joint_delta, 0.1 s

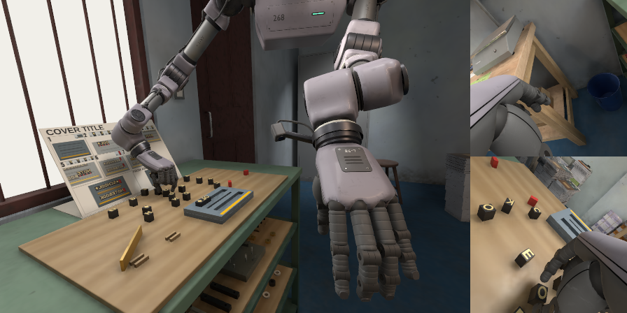R joints -23 46 83 89 -69 -108, 209 -458 40, 0 1 -100, 8 100 1, 15, tips 15 25 124, 22 68 126, 5 44 74, -11 40 66, -27 38 59. L joints 35 -18 41 152 42 -159, 622 -38 105, 0 0 -100, -100 0 0, 96, tips 15 12 123, 26 -105 124, 5 -106 125, -16 -106 122, -40 -102 103. Torso joints 678. Base. Camera 890 -128 292, -97 -12 -21, -12 99 -5

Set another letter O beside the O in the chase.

R505495493494497496493t500505500i499495500m500500500r500500500l500500500 L500500499500500500500 B500500500
